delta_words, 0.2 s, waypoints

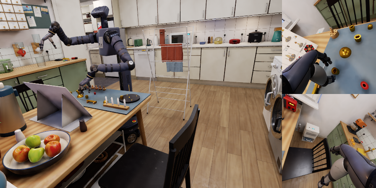R -873 83 1593, 0 100 0, -85 0 -53, 96, tips 15 -12 123, 21 106 124, 4 106 125, -13 107 122, -28 104 102. L -509 453 1330, 0 100 0, 95 0 32, 36, tips 15 -21 124, 23 -72 125, 6 -72 125, -10 -40 66, -21 -39 59. Base. Camera 1270, -3 35 93, 100 7 0

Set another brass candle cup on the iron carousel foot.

R right 0 L down 3 away 1 tipaway 0 close 1t500500500i500500500m500500500r500500500l500500500 B500500500
